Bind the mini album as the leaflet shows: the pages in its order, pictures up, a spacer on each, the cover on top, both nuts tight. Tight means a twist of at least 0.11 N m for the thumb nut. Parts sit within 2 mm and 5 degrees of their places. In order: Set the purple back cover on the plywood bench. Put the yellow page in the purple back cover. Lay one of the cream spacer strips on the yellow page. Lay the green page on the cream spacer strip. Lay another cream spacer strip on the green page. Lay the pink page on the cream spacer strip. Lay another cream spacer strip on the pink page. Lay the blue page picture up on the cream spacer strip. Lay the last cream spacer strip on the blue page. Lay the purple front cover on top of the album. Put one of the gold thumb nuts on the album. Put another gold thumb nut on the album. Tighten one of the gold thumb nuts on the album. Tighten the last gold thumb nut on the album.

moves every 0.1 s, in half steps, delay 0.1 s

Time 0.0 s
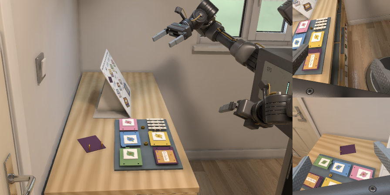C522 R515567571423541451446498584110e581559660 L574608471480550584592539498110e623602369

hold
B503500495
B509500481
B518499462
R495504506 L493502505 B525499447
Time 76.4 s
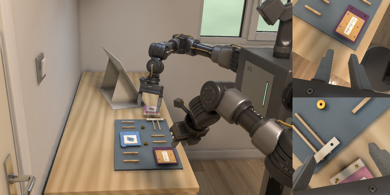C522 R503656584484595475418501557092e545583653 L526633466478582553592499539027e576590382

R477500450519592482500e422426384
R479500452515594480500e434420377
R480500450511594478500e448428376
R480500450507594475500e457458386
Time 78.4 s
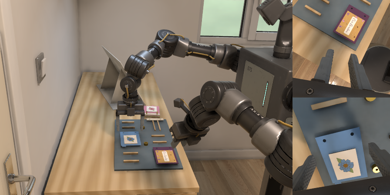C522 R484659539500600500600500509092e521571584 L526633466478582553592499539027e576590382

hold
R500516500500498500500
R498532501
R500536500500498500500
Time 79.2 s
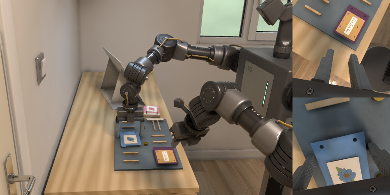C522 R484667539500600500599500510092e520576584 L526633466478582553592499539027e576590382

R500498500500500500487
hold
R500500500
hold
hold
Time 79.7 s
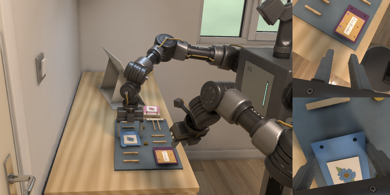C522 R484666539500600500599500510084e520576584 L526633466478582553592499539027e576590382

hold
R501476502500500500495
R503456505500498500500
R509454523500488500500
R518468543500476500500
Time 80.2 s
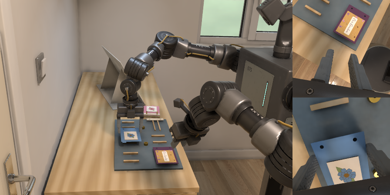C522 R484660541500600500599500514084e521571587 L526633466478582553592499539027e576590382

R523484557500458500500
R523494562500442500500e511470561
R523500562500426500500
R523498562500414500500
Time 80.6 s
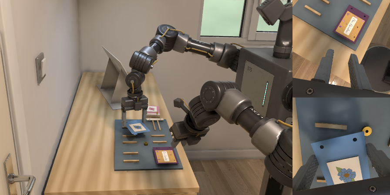C522 R489658553499600500586501552084e523565600 L526633466478582553592499539027e576590382

R525500561500410500500
R524500563502410499500
R524500563502410499500
R524500563499408498500e519492560
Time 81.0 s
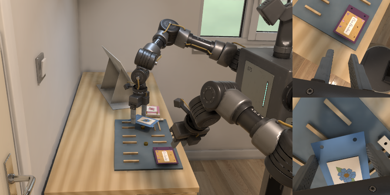C522 R495658566500600500537500593084e526561612 L526633466478582553592499539027e576590382

R524500563499406498500e521496561
R524500563500408500500e521508566
R523498562500410500500e522506560
R524500563500408500500e526504562
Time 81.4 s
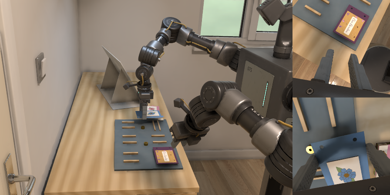C522 R500658579500600500471500596084e531562625 L526633466478582553592499539027e576590382

R523500562500406500500e527508559
R525504561500408500500e527510557
R524506559502408499500
R521506558500410500500
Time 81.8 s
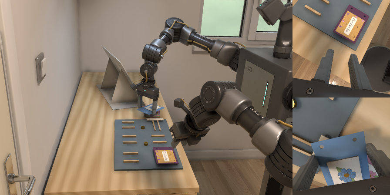C522 R505658592500600500417500556084e537563637 L526633466478582553592499539027e576590382

R523508557500420500500e532518553
R522508556500432500500e531524552
R520510550502450499500
R517508542502466499500
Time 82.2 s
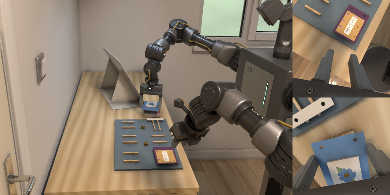C522 R509660604500600500400500510084e544566647 L526633466478582553592499539027e576590382

R510504525500482500500
hold
hold
hold
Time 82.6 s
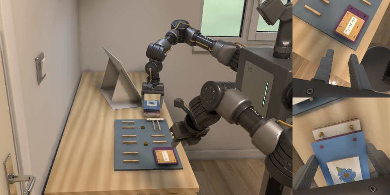C522 R511661607500600500400500502084e546567650 L526633466478582553592499539027e576590382

hold
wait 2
R501500497
R500500493
R500500490501500502500
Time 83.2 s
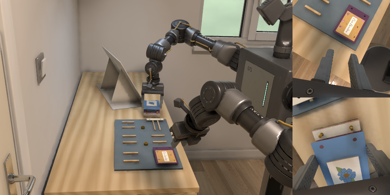C522 R511661606500600500400500502084e546567650 L526633466478582553592499539027e576590382

R501500487
R501500487
R502500489
R502502492
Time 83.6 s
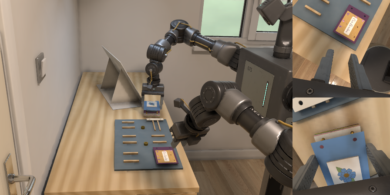C522 R511661604499600500400499502084e544567648 L526633466478582553592499539027e576590382

R499506496
R499508498
R500510500
R501510502
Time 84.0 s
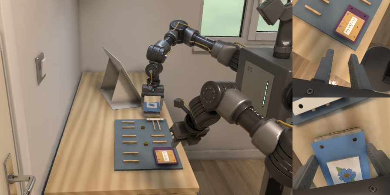C522 R511663603499600500400499502084e544567648 L526633466478582553592499539027e576590382

R501510502501500502500
R500510500
R500510500
R500508500
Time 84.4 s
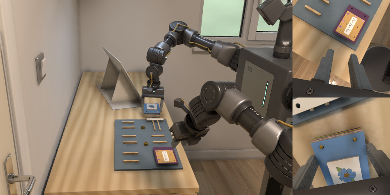C522 R511665603499600501400499502084e543569647 L526633466478582553592499539027e576590382

R500508500
R500508500500500500510
R500504500500500500508
hold
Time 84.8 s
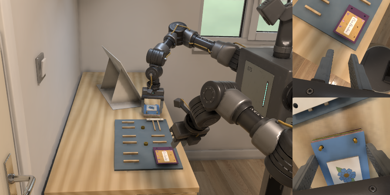C522 R511666603499600501400499502094e543570647 L526633466478582553592499539027e576590382

hold
hold
hold
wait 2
R500478500
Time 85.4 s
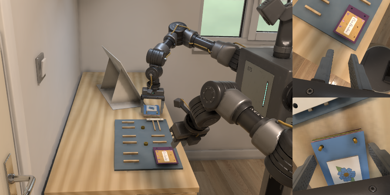C522 R511666603499600501400499502092e543570647 L526633466478582553592499539027e576590382

R502458499497500499500
R503450491492498498500
R505458482484496499500
R504474471476496500500e525496526
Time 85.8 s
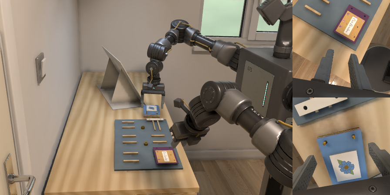C522 R511657601499600495400499501092e546566650 L526633466478582553592499539027e576590382

R505488465469496497500
R505494462466496497500
R505496462464496498500
R506498459464494498500
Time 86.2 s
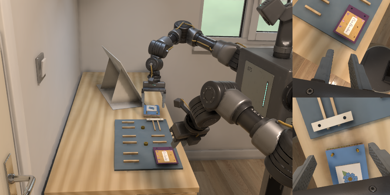C522 R512655593501595469400500497092e551570656 L526633466478582553592499539027e576590382

R508498458464494498500
R507500454466496500500
R509502453470496499500
R510510454480498499500
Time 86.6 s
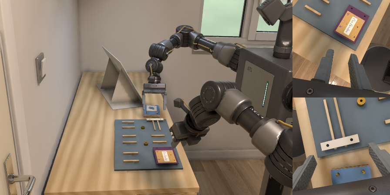C522 R513656584503587450400500494092e555576661 L526633466478582553592499539027e576590382

R507512461
R505510475
hold
hold
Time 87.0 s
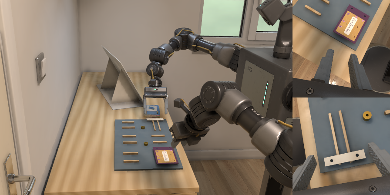C522 R514657579503585447400500494092e553578659 L526633466478582553592499539027e576590382

hold
hold
R498516501500498500500
R497532502500496500500
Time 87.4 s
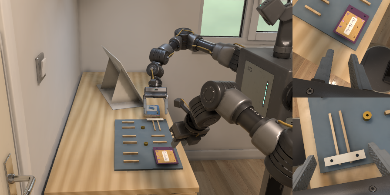C522 R514658579503585447400500494092e553579659 L526633466478582553592499539027e576590382

R499538503
R501530502
R501516502
hold
